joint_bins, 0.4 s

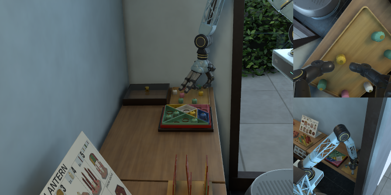R joints 45 42 9 122 -6 15 -62, 502 -311 848, 7 4 -100, 87 49 8, 33, tips 0 -30 158, 30 125 157, 0 27 161, -30 121 161. Torso joints 570. Base. Camera 762 1537 1551, 3 -93 -37, -100 0 -6

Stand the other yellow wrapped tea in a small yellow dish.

127 135 127 128 127 120 128 46 128 131 128 128 128 128 128 125 128 128 128 128 128 128 128 128
